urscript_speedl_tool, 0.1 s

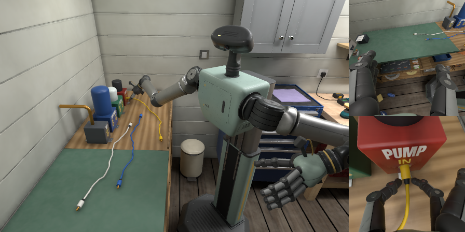R -369 783 1630, -62 77 15, 12 -10 99, 19, tips 0 -19 145, 23 102 129, 0 17 147, -23 101 131. L 252 441 404, -86 50 10, 19 14 97, 126, tips 0 76 145, 23 -74 147, 0 -74 147, -23 -74 147. Base. Camera 840, 0 51 86, 100 -1 0

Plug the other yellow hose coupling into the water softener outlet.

speedl(in_tool([-0.001, -0.001, -0.026, 0.00, 0.00, 0.00]), a=5) # right
rq_move(217) # right
set_thumb([0.000, 0.000, 0.000]) # right
set_index([0.000, 0.000, 0.000]) # right
set_middle([0.000, 0.000, 0.000]) # right
set_ring([0.000, 0.000, 0.000]) # right
speedl(in_tool([0.000, 0.000, 0.000, 0.00, 0.00, 0.00]), a=5) # left
rq_move(0) # left
set_thumb([0.000, 0.000, 0.000]) # left
set_index([0.000, 0.000, 0.000]) # left
set_middle([0.000, 0.000, 0.000]) # left
set_ring([0.000, 0.000, 0.000]) # left
set_base([0.000, 0.000, 0.00])
